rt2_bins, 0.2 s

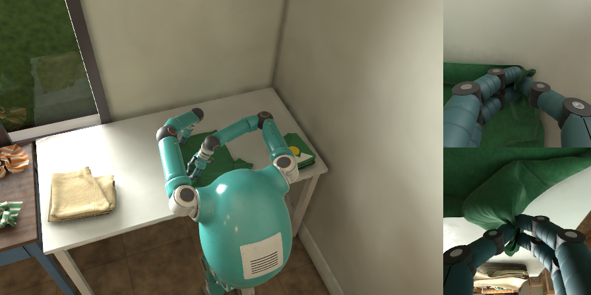R 353 125 79, -1 50 -86, -100 -2 0, 0, tips 0 -12 146, 12 6 147, -12 5 147. L 618 118 48, 13 51 -85, 99 3 16, 0, tips 0 10 145, 12 -3 147, -12 -2 145. Base. Camera -726 443 1608, 59 -27 -76, -37 -93 4

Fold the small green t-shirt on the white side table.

0 129 114 126 140 128 128 255 128 128 128 128 128 128 128 128 128 128 125 128 137 126 129 255 128 128 128 128 128 128 128 128 128 128 128 128
